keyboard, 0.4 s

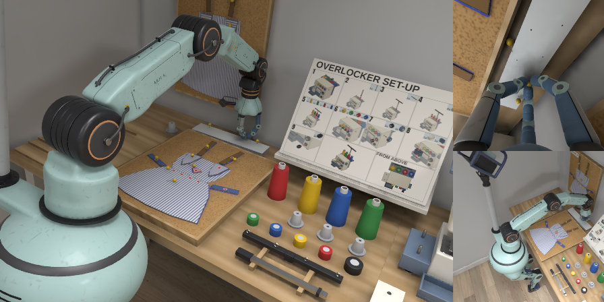R 128 647 1282, 1 100 3, 53 -3 85, 7, tips 0 -10 147, 11 6 147, -11 6 147. Base. Camera 668, 5 49 87, 100 -9 0

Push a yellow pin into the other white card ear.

> x7 thumb 0 7 -4 index -12 -7 -7 middle 12 -6 -6
